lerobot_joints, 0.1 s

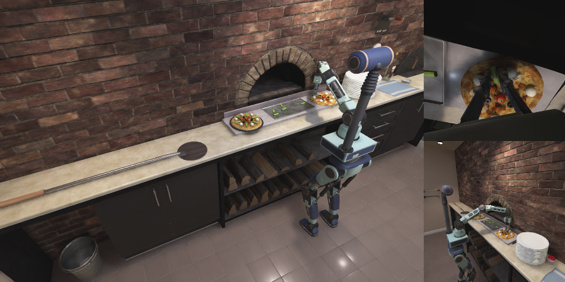R joints 2 58 -49 54 40 82 -71, 628 -247 38, -1 0 -100, 51 -86 0, 20. Torso joints 407. Base. Camera -863 1353 1030, 75 -28 -60, -38 -92 -5
{"j1.pos": 2.4, "j2.pos": 58.5, "j3.pos": -48.6, "j4.pos": 53.6, "j5.pos": 40.2, "j6.pos": 82.0, "j7.pos": -70.9, "grip.pos": 15, "t1.pos": 407.0, "forward.pos": 0.0, "left.pos": 0.0, "turn_left.pos": 0.0}

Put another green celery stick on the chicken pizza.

{"j1.pos": 2.4, "j2.pos": 58.2, "j3.pos": -48.7, "j4.pos": 53.3, "j5.pos": 40.0, "j6.pos": 82.5, "j7.pos": -70.7, "grip.pos": 15, "t1.pos": 407.1, "forward.pos": 0.0, "left.pos": 0.1, "turn_left.pos": 0.0}
